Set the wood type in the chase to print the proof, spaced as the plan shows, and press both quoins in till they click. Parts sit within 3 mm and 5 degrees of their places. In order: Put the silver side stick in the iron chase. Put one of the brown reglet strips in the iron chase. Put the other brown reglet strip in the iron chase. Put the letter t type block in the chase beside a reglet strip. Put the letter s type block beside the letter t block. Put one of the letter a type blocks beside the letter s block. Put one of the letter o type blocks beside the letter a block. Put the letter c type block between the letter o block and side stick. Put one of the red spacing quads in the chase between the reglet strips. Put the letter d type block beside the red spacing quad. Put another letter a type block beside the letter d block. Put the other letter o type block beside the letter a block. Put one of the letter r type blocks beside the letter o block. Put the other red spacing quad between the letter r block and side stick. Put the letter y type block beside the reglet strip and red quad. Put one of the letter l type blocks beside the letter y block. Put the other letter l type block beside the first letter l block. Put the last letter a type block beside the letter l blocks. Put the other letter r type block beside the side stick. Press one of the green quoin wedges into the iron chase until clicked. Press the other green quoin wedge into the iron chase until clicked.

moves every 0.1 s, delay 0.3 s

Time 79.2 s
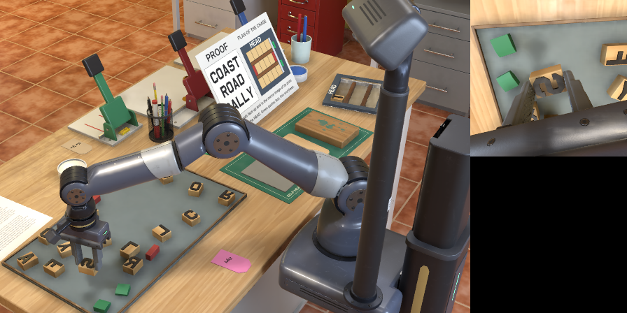C536 R421782538500600499406500534041e502691553

R539491547
R540494548
R541496549
R540498548
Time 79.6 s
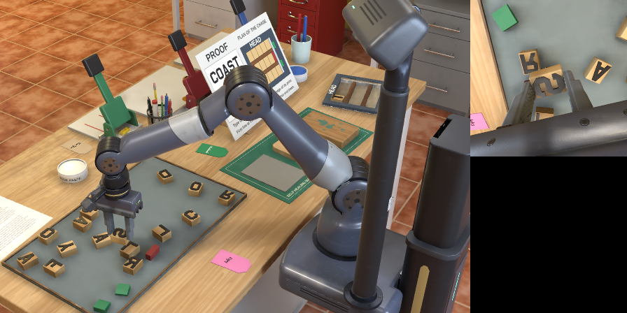C536 R440777561500600499406500534041e515677563

R540500548
R540502549
R540503549
R539504548
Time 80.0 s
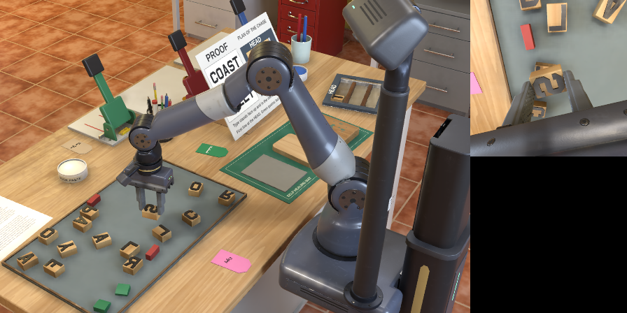C536 R455776579500600499406500534041e527669572

R539505548
R538506547
R537507545
R534507541
